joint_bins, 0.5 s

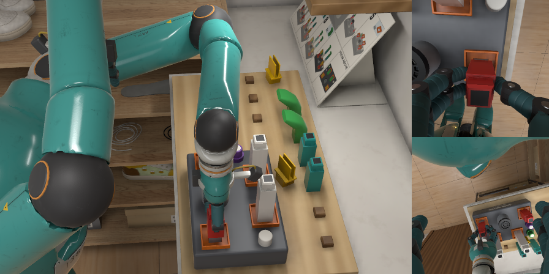R joints 153 37 -58 94 139 -106 18, 216 44 401, 0 0 -100, 0 100 0, 126, tips 0 -75 146, 12 74 147, -12 74 147. L joints 119 50 -75 109 -74 90 8, 416 44 141, 0 1 -100, 21 -98 -1, 26, tips 0 22 145, 12 -21 146, -12 -22 146. Torso joints 430. Base. Camera 495 -622 1030, -10 70 -71, 99 14 0

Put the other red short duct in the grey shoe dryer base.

128 128 128 128 128 128 128 255 128 128 128 128 128 128 128 128 128 123 127 125 131 122 123 130 23 128 128 128 128 128 128 128 128 128 128 128 128 128
